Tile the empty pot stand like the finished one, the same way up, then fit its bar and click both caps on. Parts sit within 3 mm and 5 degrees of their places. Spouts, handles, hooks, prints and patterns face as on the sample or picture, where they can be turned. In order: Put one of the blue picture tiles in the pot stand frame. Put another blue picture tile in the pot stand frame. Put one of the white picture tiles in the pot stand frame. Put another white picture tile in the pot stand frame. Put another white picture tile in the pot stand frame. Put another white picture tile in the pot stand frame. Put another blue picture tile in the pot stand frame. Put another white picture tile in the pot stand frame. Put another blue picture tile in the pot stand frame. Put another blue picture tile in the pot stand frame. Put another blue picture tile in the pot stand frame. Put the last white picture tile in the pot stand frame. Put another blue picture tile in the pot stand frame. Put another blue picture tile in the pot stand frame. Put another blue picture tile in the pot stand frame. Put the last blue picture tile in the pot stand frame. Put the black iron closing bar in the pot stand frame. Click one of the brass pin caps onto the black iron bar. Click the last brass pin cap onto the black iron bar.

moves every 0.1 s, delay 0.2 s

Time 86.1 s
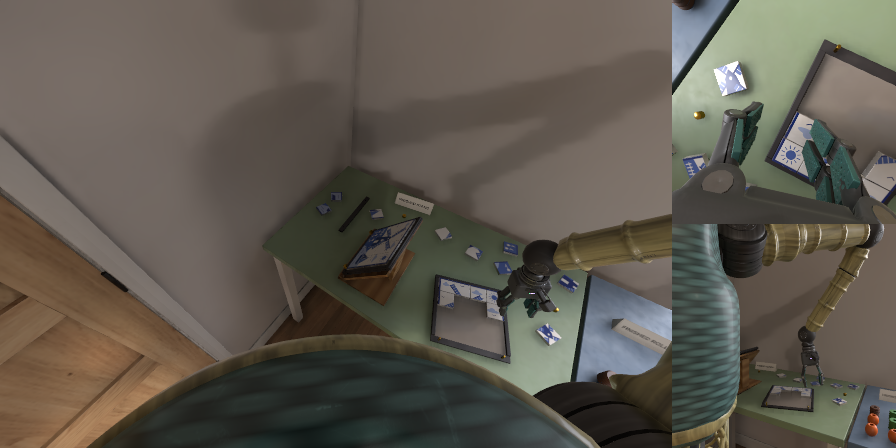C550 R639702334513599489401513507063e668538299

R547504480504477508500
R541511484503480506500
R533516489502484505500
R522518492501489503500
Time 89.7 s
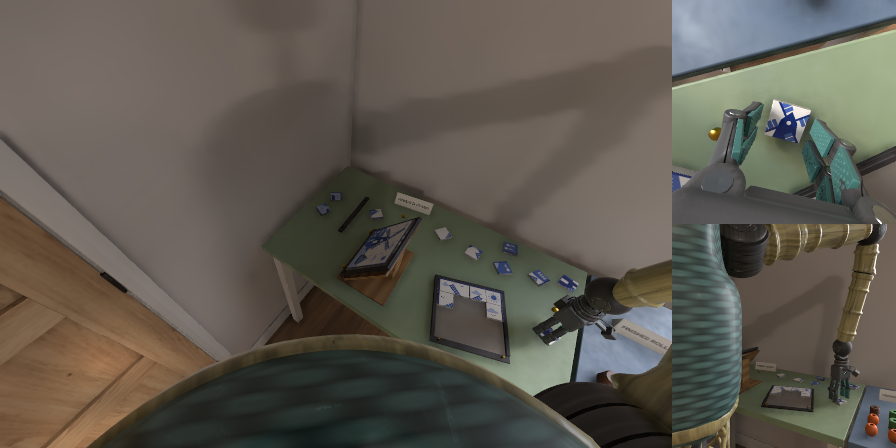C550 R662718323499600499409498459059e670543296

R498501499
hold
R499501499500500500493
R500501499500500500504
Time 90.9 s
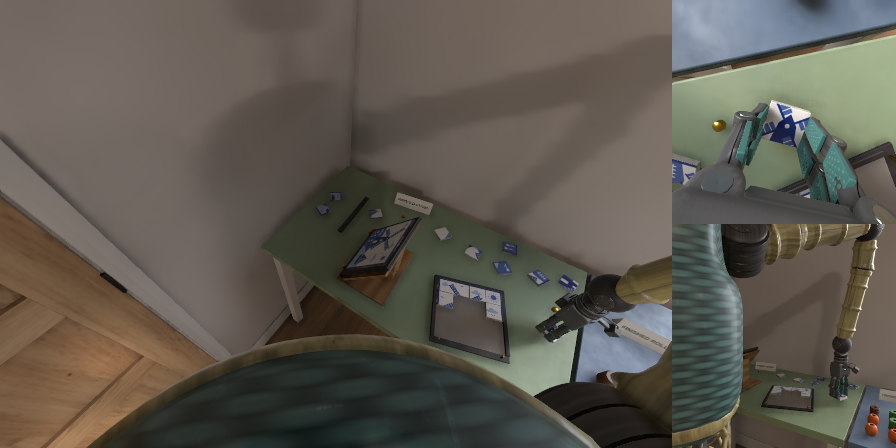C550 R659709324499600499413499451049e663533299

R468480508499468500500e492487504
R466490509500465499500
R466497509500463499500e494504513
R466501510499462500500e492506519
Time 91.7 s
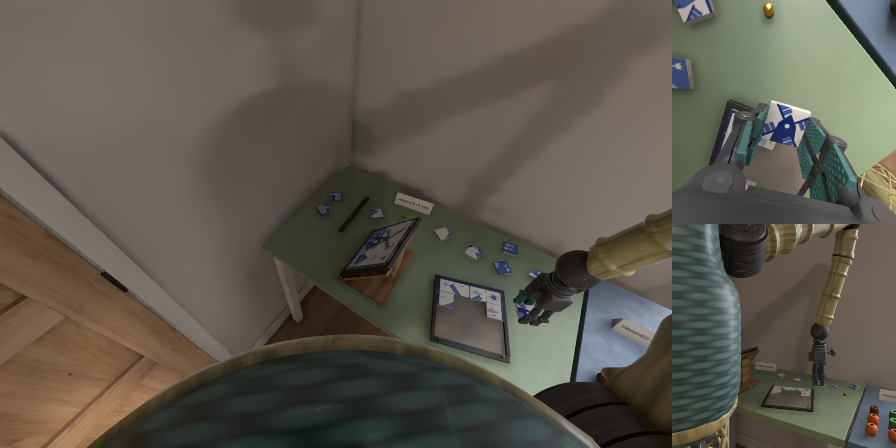C550 R637699332501600499497499400049e655524312

R471502511500462500500e474499532
R469500511500462500500e472499531
R467499510499462500500e470499531
R467501510499462500500e471501530
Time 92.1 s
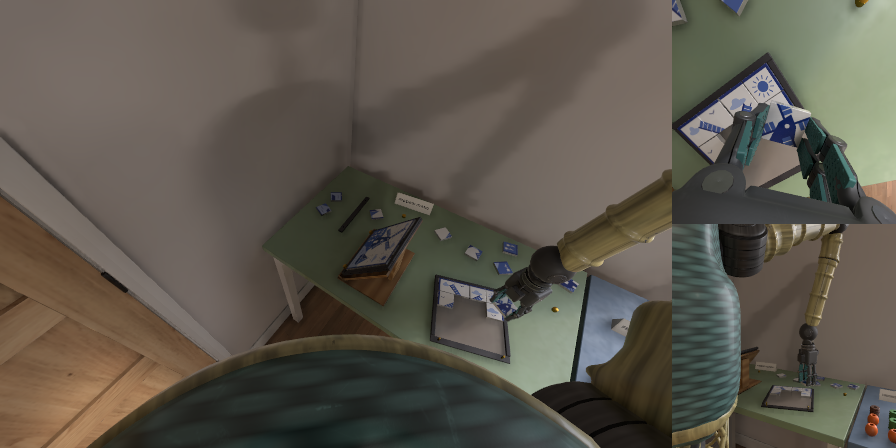C550 R625701336501600500546499411049e646525323

R469505510500464500500e472505529
R474511509500468501500e478511525
R479515507500474501500e484515521
R485516505500482501500e492517515
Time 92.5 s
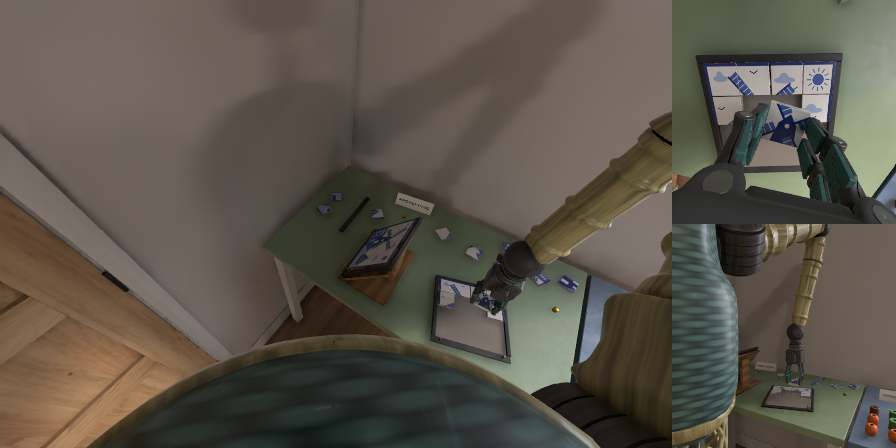C550 R612703341501600499588499453049e632527339

R490515503500489500500
R495511501500495500500
R498506500500498500500
R500502500
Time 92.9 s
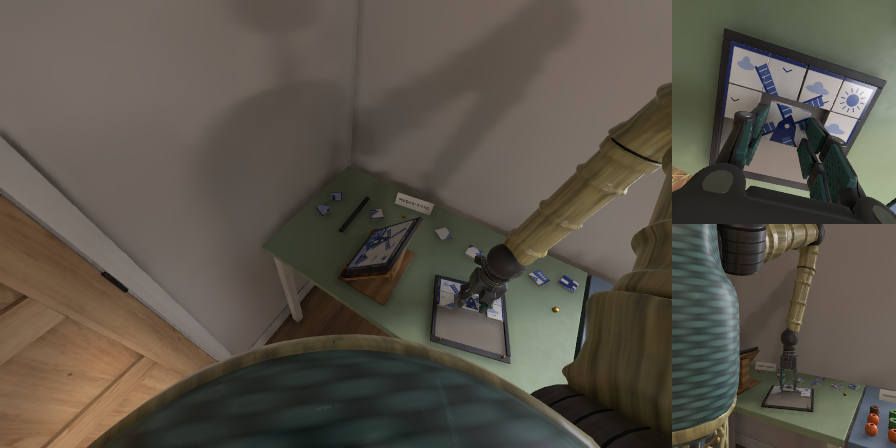C550 R608709343500600499596499471049e629532344

hold
hold
hold
hold
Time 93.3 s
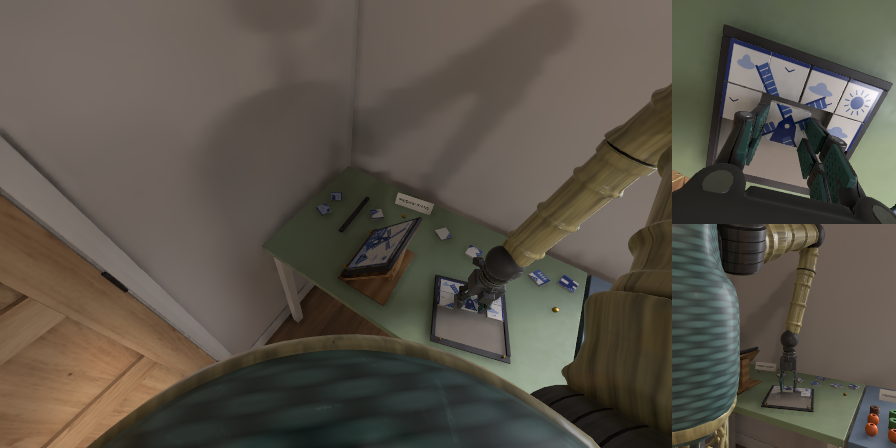C550 R608710343500600499596499472049e629534345

hold
R499499499
R499498499
hold
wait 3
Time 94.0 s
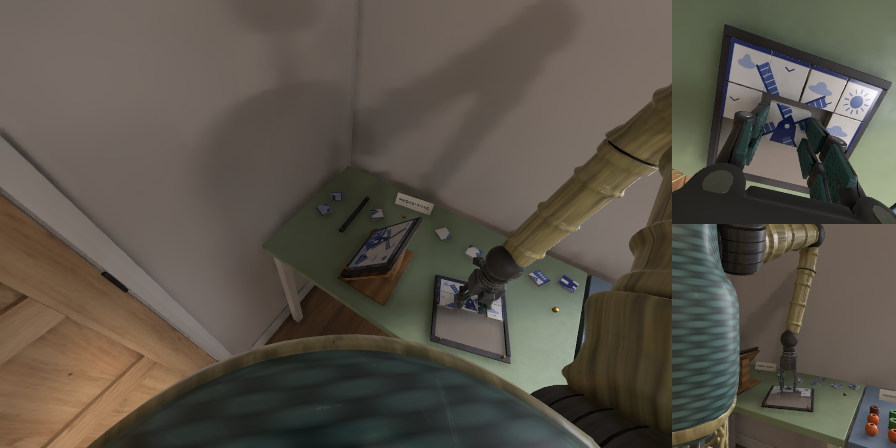C550 R607710343500600499596499472049e629534345

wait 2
R500505499
R502511498500501501500
R502511499
R501509501
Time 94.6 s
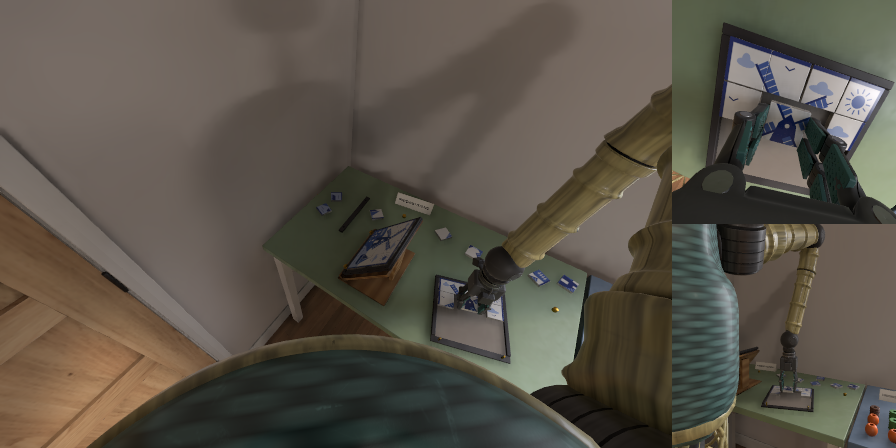C550 R608712342500600499596500471049e631536345

R500505503
R500503503
R500502502
R500502501500500500510
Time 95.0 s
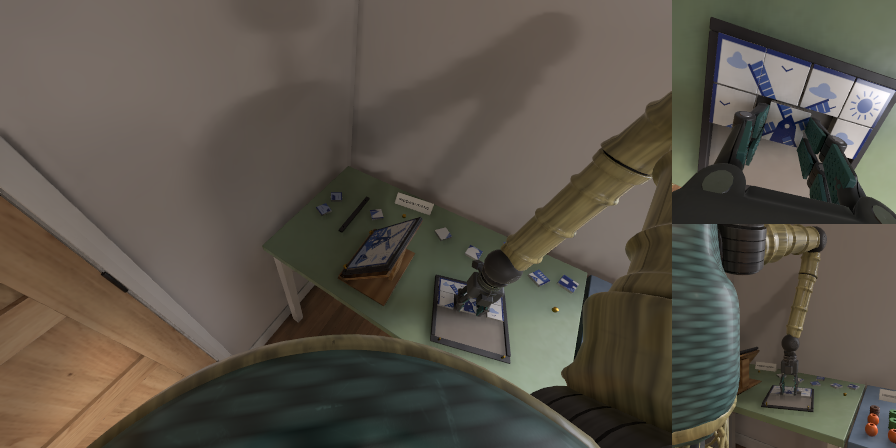C550 R608715343499600499596500471049e631539345

R500501501501500500506
R499500500
hold
R500499499500500501500
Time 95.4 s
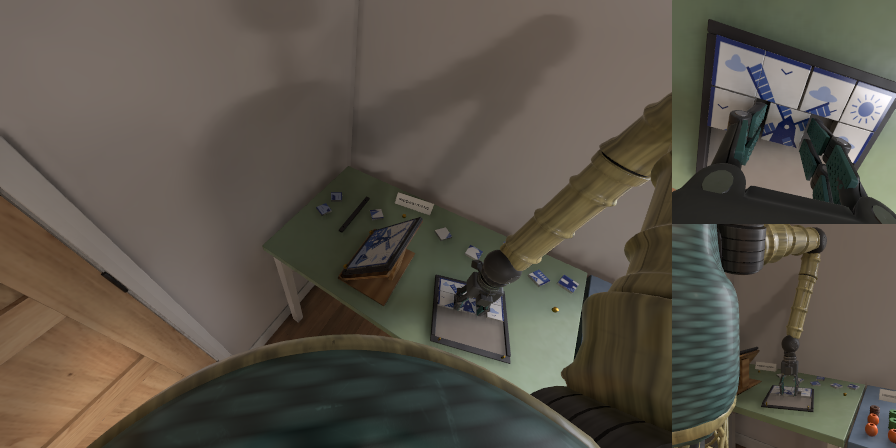C550 R608716344499600500596500471055e632540345

R501499500502500507500
R502498500504499514500
R498498499504499514500
R492498501503500510500
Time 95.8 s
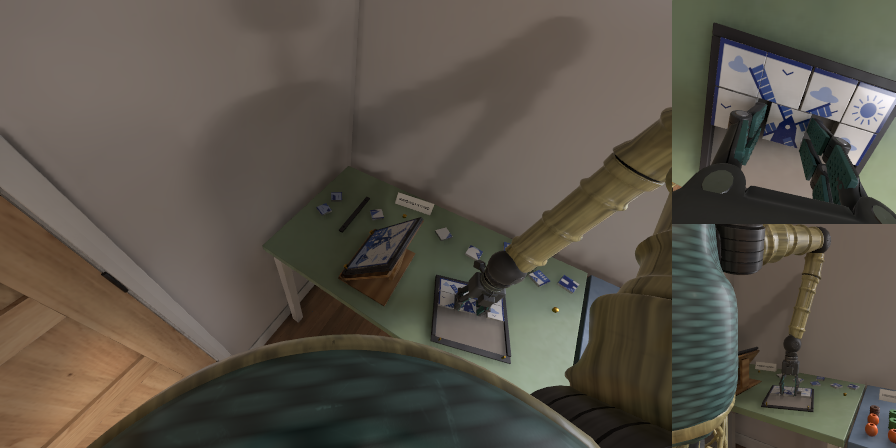C550 R609716343493600501595508471055e637540341

R489498503501500505500
R489498503
R491498502
R494499500
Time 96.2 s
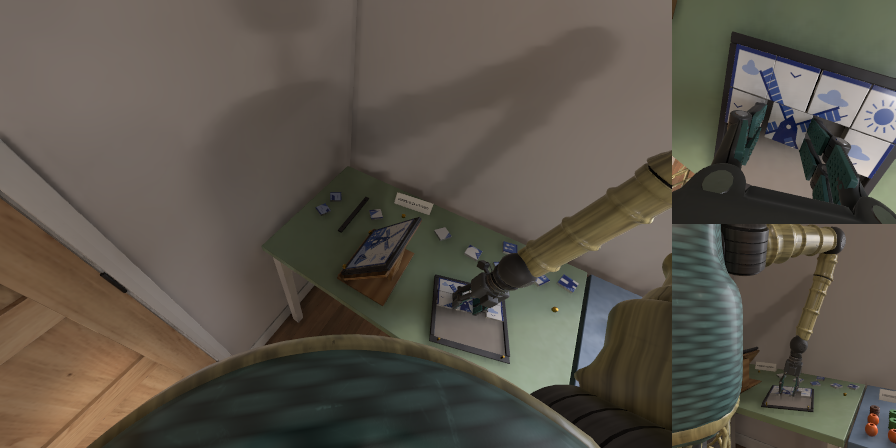C550 R604715344480598505594521472056e645542332

hold
hold
R501501500500500501500
R500501500
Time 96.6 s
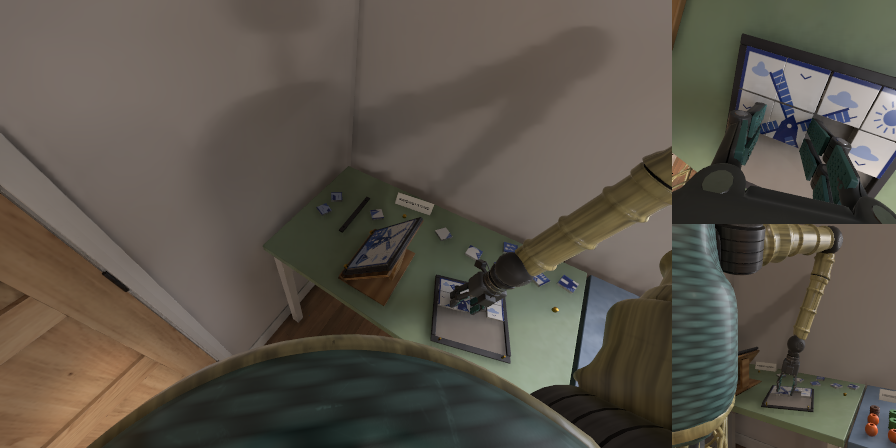C550 R605715345480598505594520472056e647542333

hold
R500498499
R502497499
R502495499
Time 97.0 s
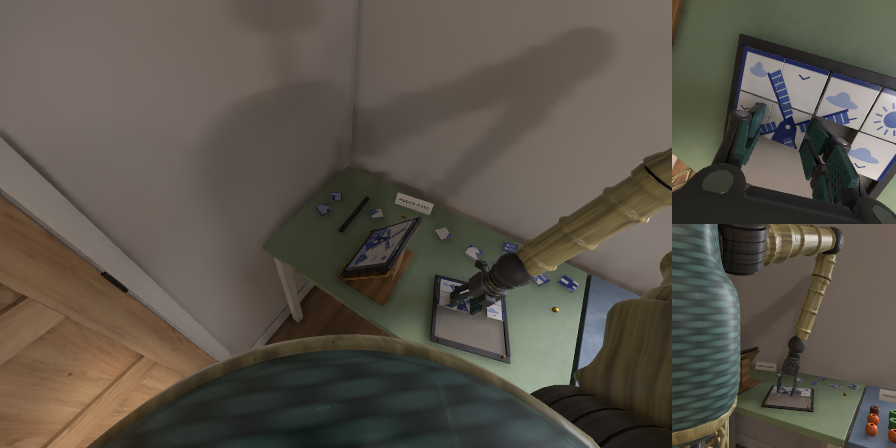C550 R604715345480598505594521472055e647543333

R501492501500501500500
R500485506500503500500
R499479512499505499507
R498475523497508499500
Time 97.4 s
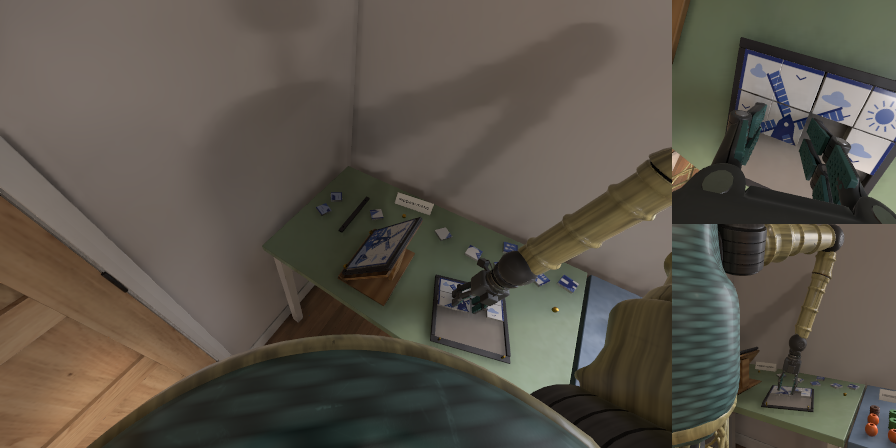C550 R605712345479598505593521471055e646540332

R498476534496512499500
R498482543495515498500
R498488546494517499500e427486541
R498493550493518499500e433496536
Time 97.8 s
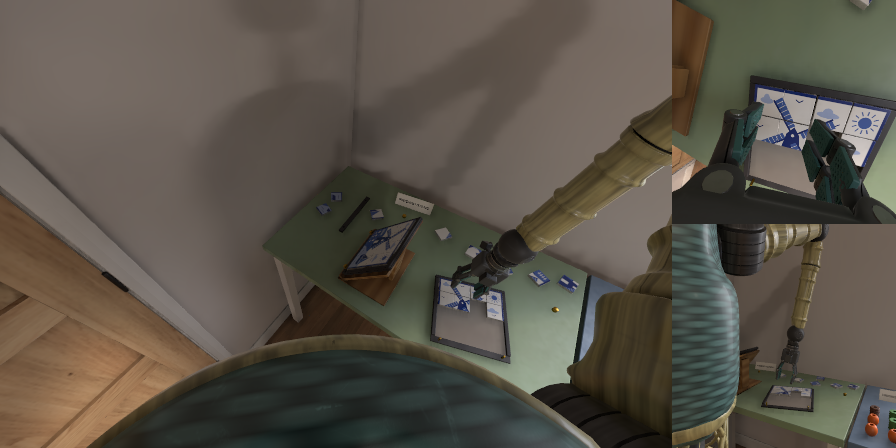C550 R605703356481598504588518457062e632528340

R500497556493521500500e435506534
R500499561493522500500e431515534
R498500563492522501500e434522531
R497501563492522502500e444530526
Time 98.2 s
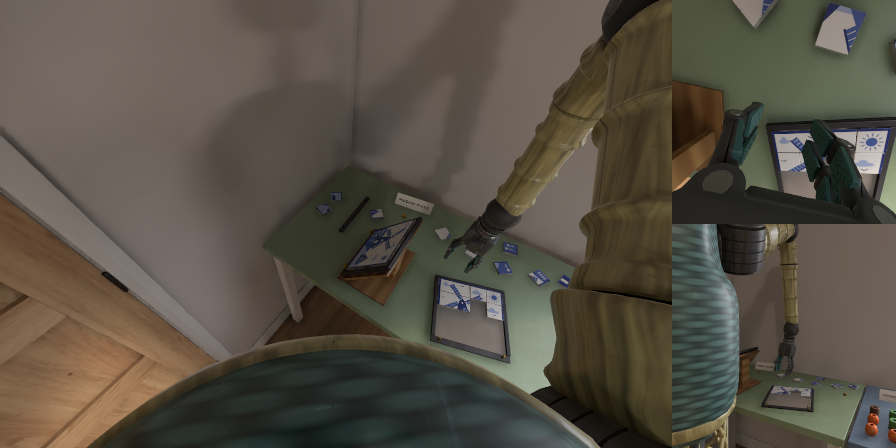C550 R606700379483598498572511431062e602526357

R499504559493522502500e459535521
R500508552495520502500e475537516
R501513545496517503500e488539513
R501517533497512502500e497534509
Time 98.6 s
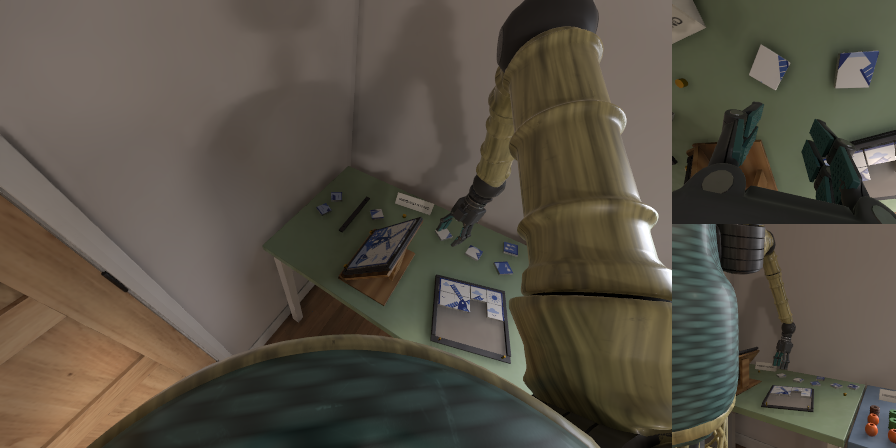C550 R606702408478597492543502410063e574542370

R501517521498508501500e502527506
R501514511500505501500e505519503
R502509503
R502504499
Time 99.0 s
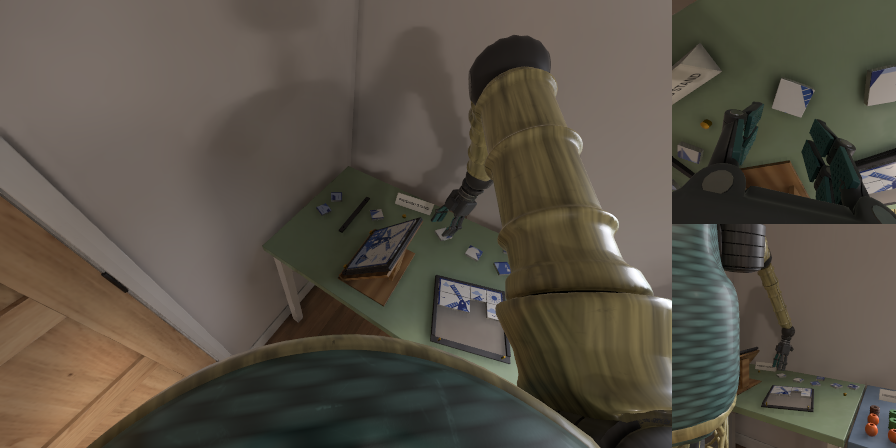C550 R607708419475596491531499405062e573553373

hold
hold
hold
hold
hold
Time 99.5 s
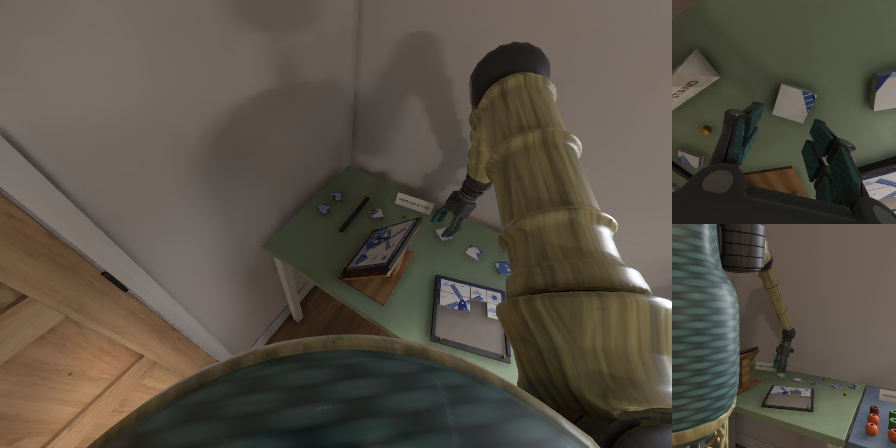C550 R607710419475596492530500404063e574556373

hold
R504506499500501499500
R508513499
R507518499
R503517499500501500482
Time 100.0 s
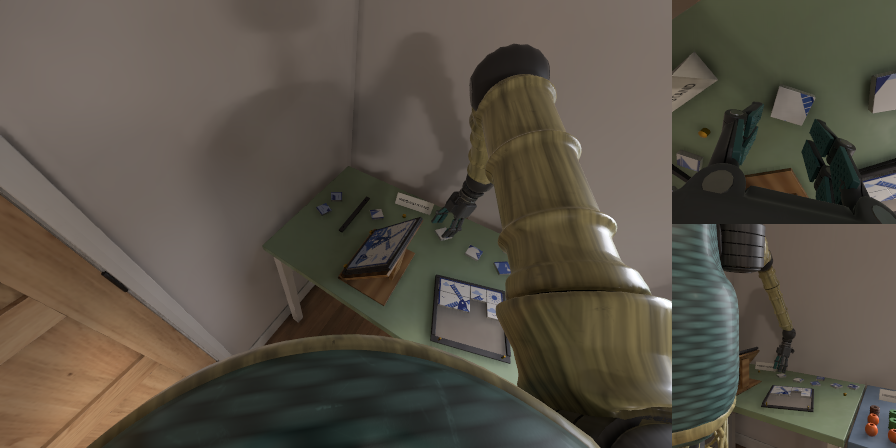C550 R609712419475597492529499404062e575558374

R500510499
R500502499
hold
hold
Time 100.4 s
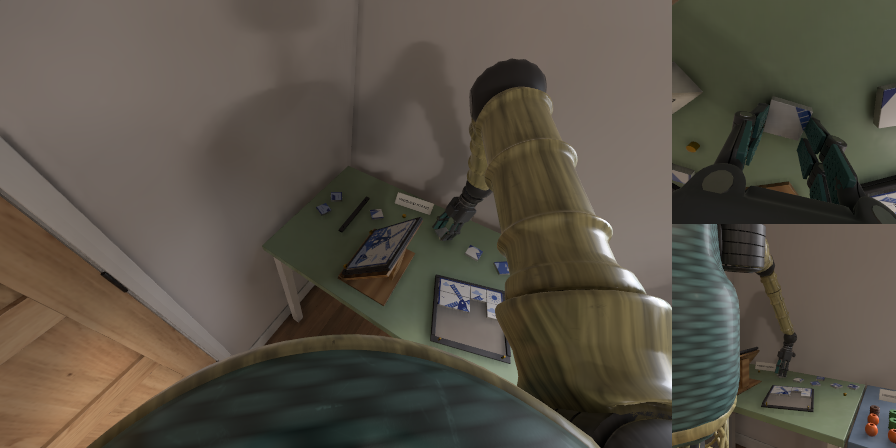C550 R610717419475597492528499404049e577562374

R499500500500500500493
R499500500500500500504
hold
R500497499
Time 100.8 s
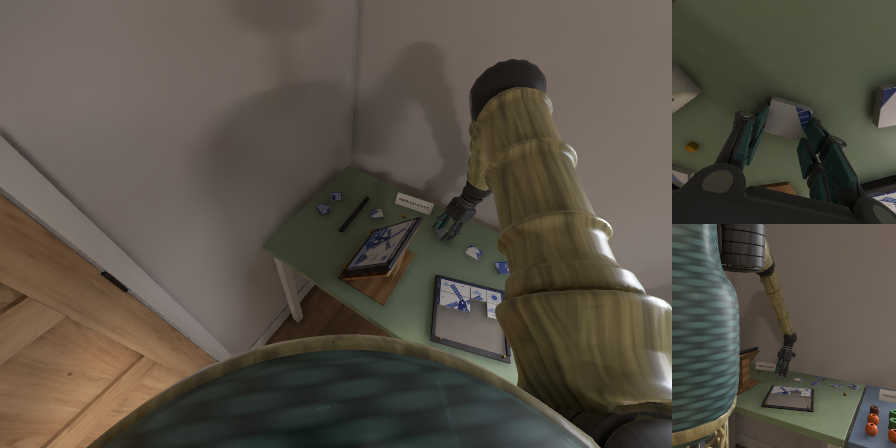C550 R610717419475597492528499404049e577562374

R500492499500499500500
R500483496500496500500
R500475492500493499500
R501469485500486499500e492470496
R502470477500478499500
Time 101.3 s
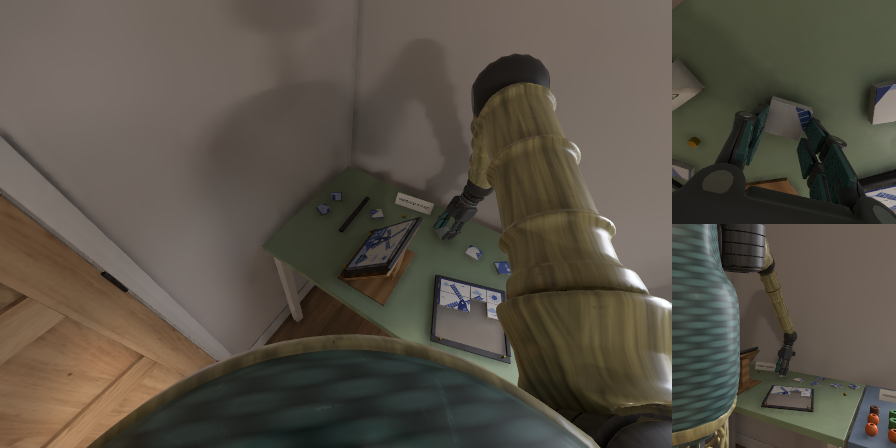C550 R610713417476597491532500405049e576556373

R503477469501471498500
R504485463501466498500
R505492459501463498500
R505497458501461498500
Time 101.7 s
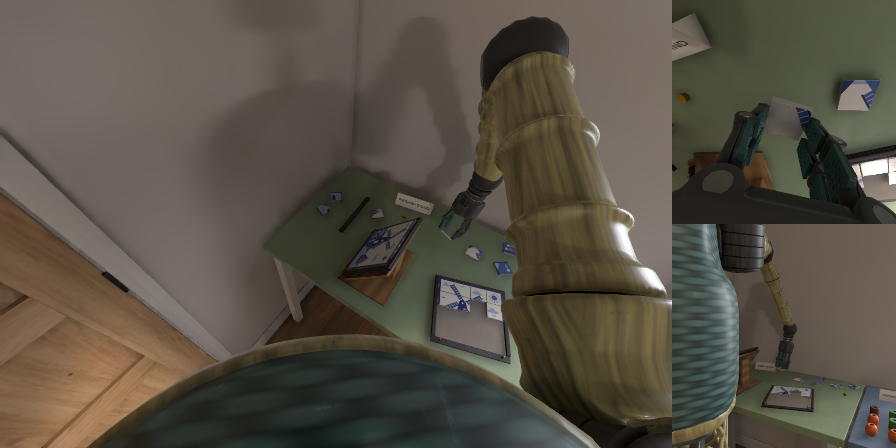C550 R611702407482597486563500422049e575542370

R504499457501461498500
R504499457501461499500
R504499457501461499500
R504500457502461499500
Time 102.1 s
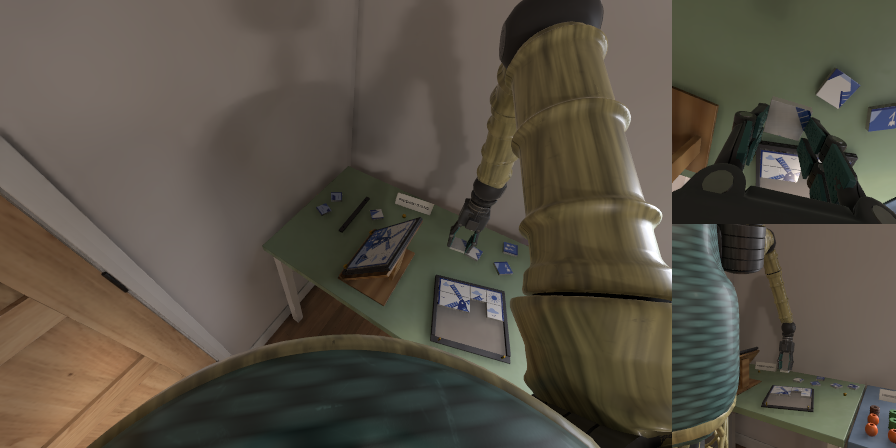C550 R612701391492598481593500462049e577536368

R504500456502461500500
R504499456501461500500
R505499456501461500500
R504500457501461501500
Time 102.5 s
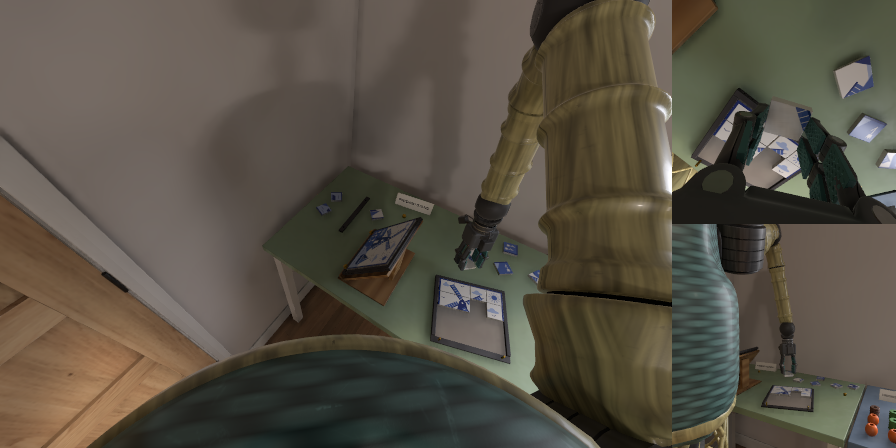C550 R614701372503598483598500520049e584528363

R504502457501462501500
R505503458501463501500
R505507462500467501500
R503511468500472501500
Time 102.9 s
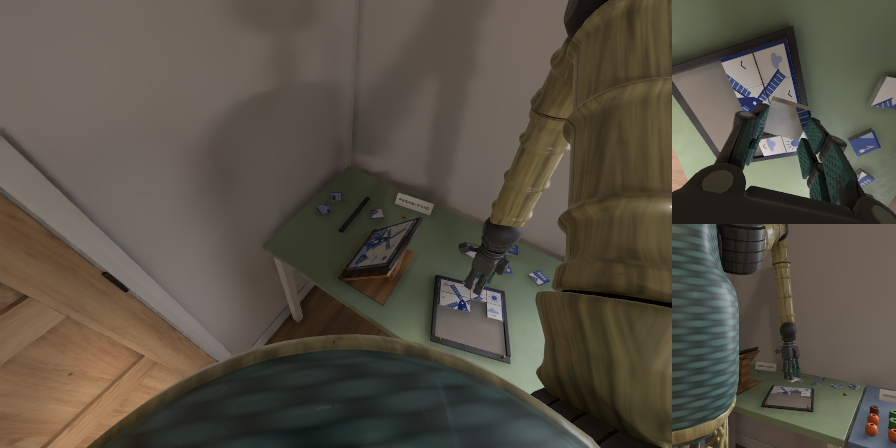C550 R615701351511599491565500576049e592525360

R502513478500480501500e506517505
R502514486500488500500e506517505
R501511492500494500500e503513504
R500507497
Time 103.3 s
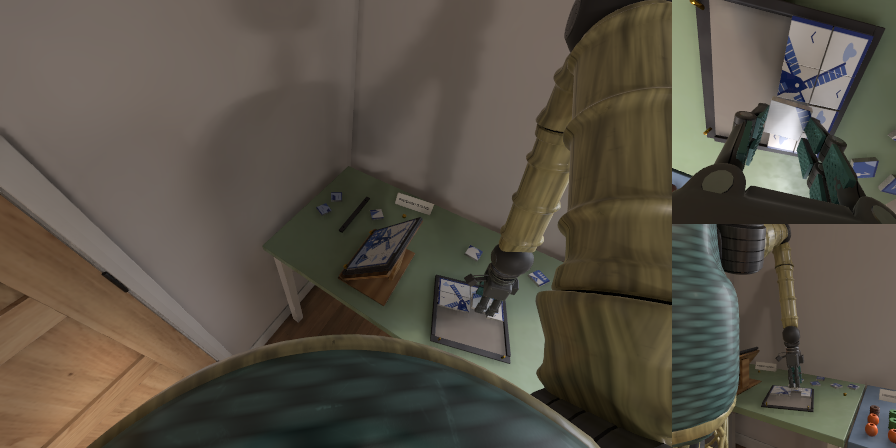C550 R616706339511599495532501595049e595532362

hold
R499500500
hold
hold
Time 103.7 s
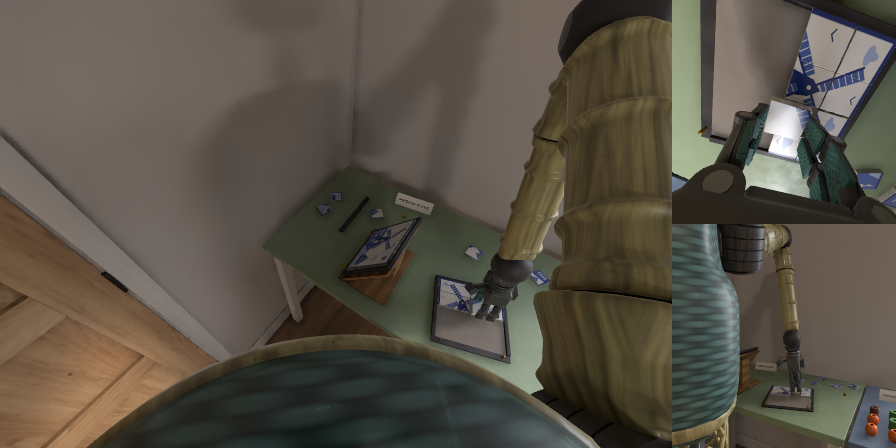C550 R617708338511599496529501596049e595534362

hold
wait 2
R501503499
R502507499
R502508499
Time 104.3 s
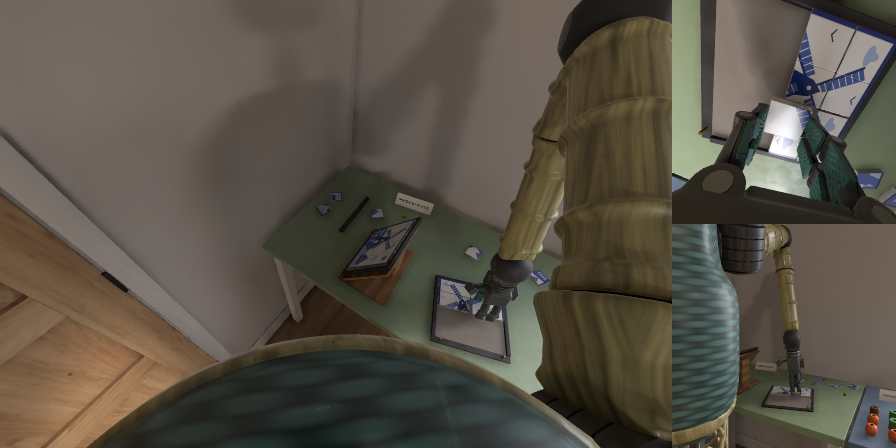C550 R617709338511599496529501596049e595534363

R501507499
R502504499
R503502499499500499500
R501503499498500495500
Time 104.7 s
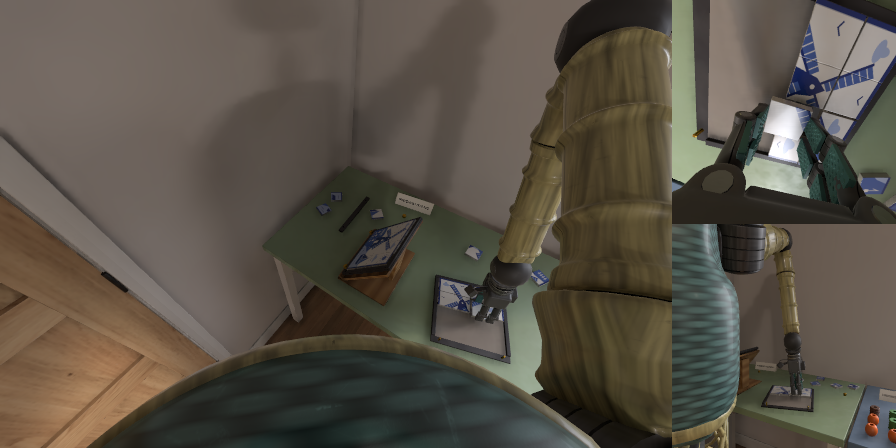C550 R617712337511599496529501596049e596538363

R497506500497500490500
R495506501497500490500
R496504501498500494510
R499501499499500498507
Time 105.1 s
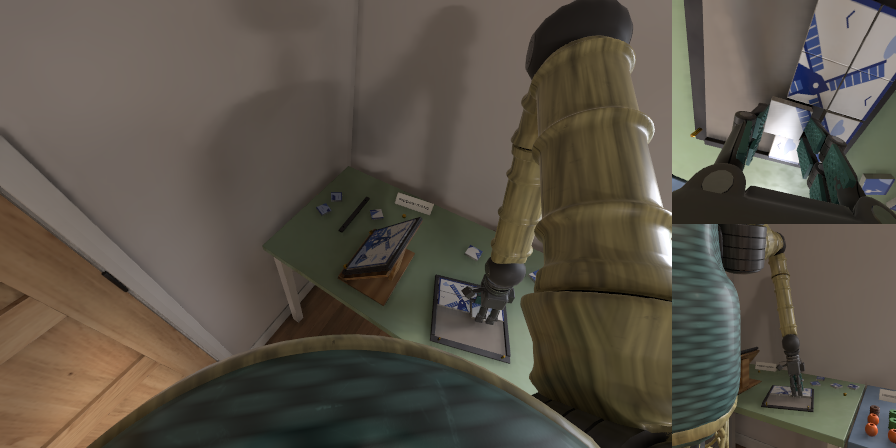C550 R618714338518598493530501596049e584542369

hold
hold
R498500501502499499500
R498498500508498497500
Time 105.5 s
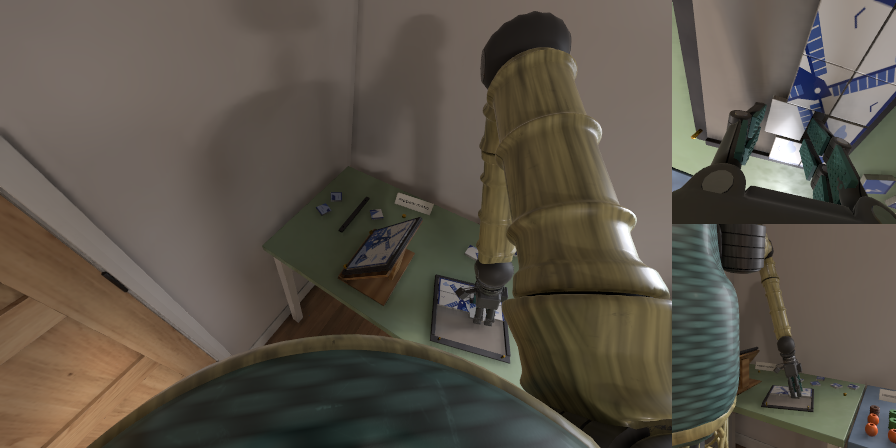C550 R617715338524597491529502596056e574546372

R499496497514496497500
R499498497515497503500
R499500500513498509500
R502501505508499508500
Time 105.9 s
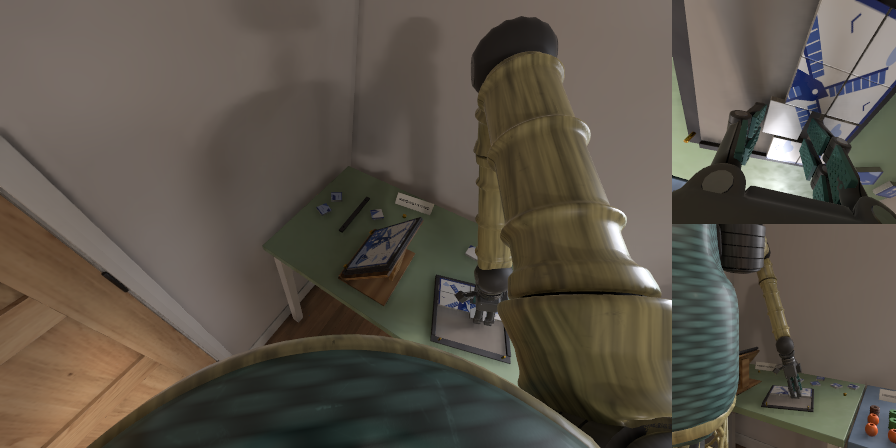C550 R617714337527596502526490596056e571548372

R503500509
R500499511
R499498509
R500498505
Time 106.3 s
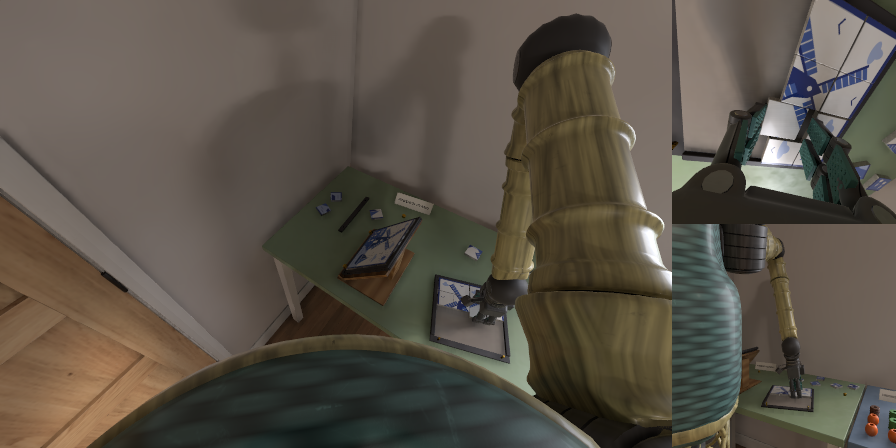C550 R616714340518597515526481595056e586545369

R502500502
R502501501
hold
hold
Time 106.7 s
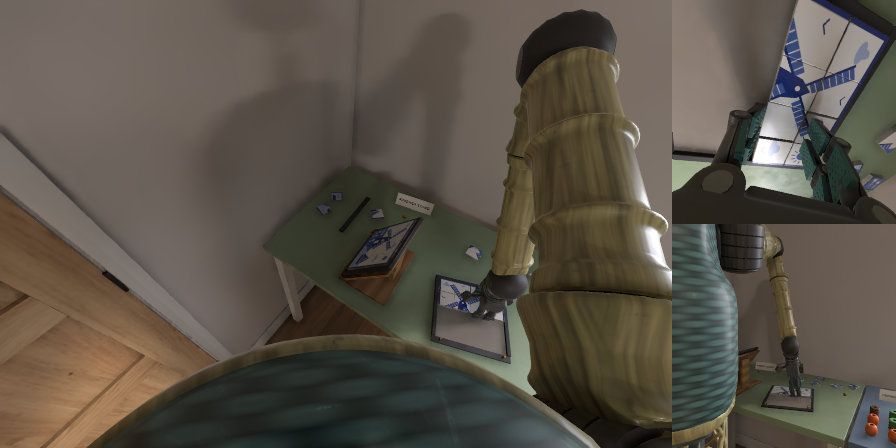C550 R618714342518597515526481595056e587545369

hold
R500500500
hold
R501501500
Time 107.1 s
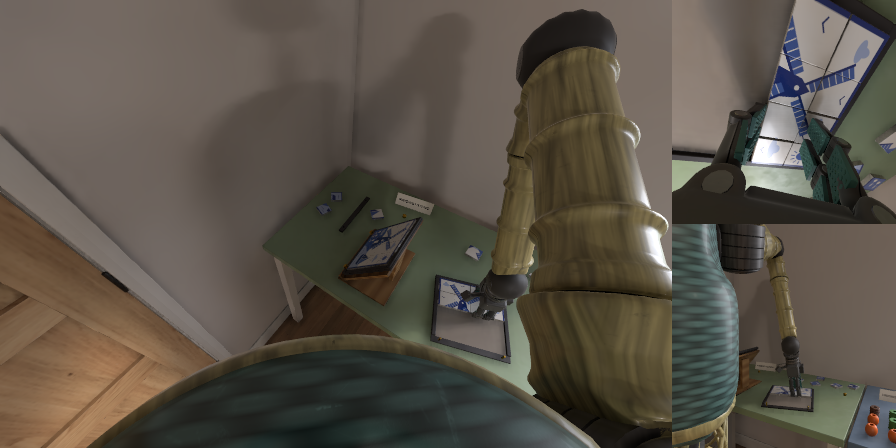C550 R618714342518597515526481595056e588544368

R500500500
R500500500
hold
hold
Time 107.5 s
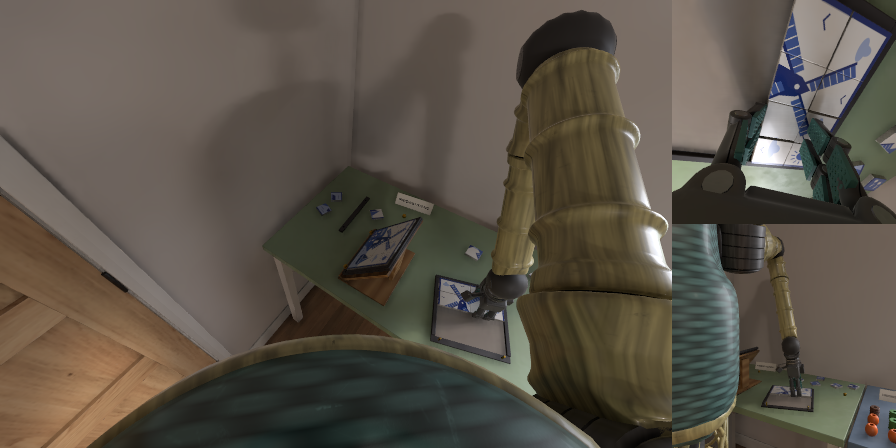C550 R618714342518597515526481595056e588545368

R499499499
R499498497
R499496497
R501493499
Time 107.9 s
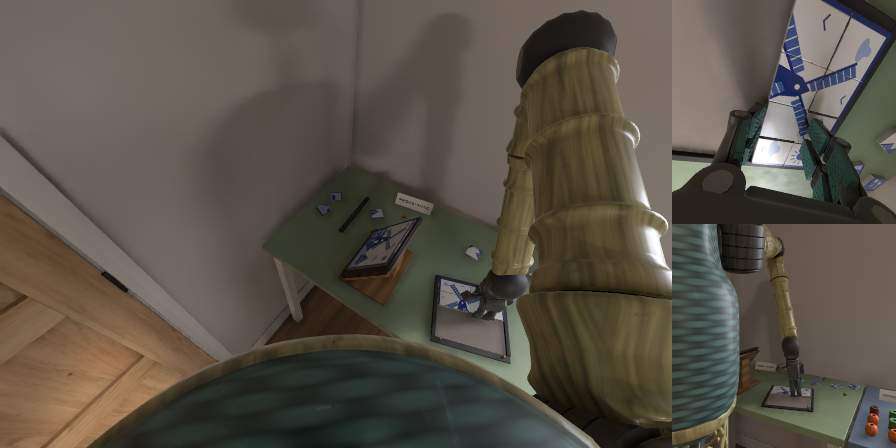C550 R618714342518597515526481595056e587545368

R505486502500498501500
R511480505499496501507
R521477510499494501500e528468481
R532477515498491502500e542466473
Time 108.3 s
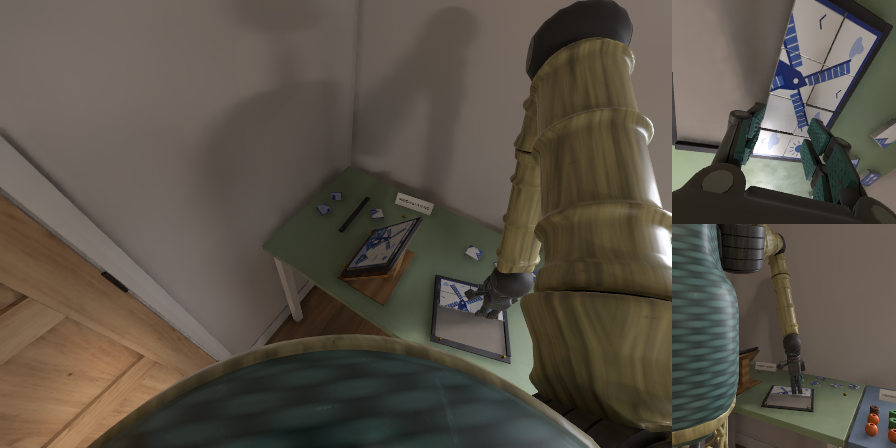C550 R620710342517597515524481595056e589541367

R542482519497487503500
R549487522496485503500
R548493521495486503500
R544496519496487503500
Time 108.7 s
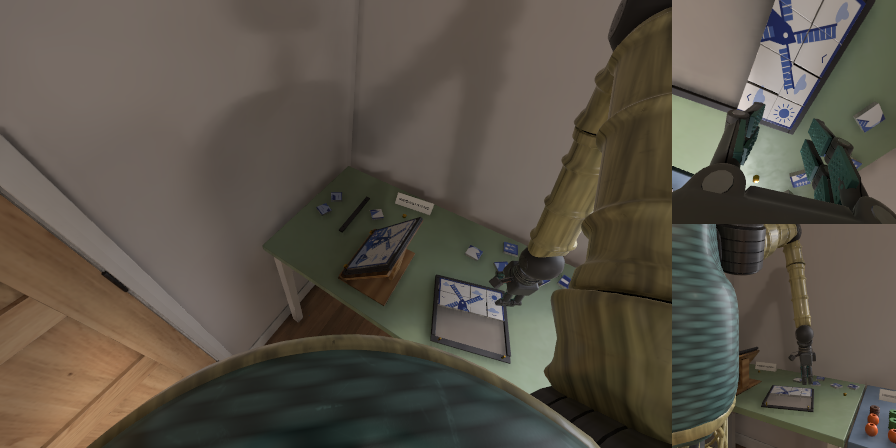C550 R634702349511598514510485598063e605528356

R542498519497487502500
R542498519496487501500
R542499519496487501500e554515454
R543502520496487502500e545522462
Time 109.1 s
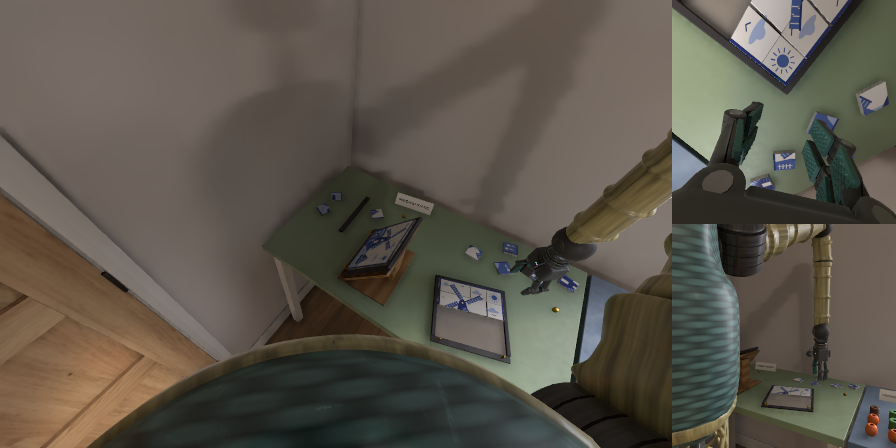C550 R653701357504600509489492599063e635525335

R545506521495486502500e540531468
R542511520496486501500
R536517517497489500500
R525519511498492500500
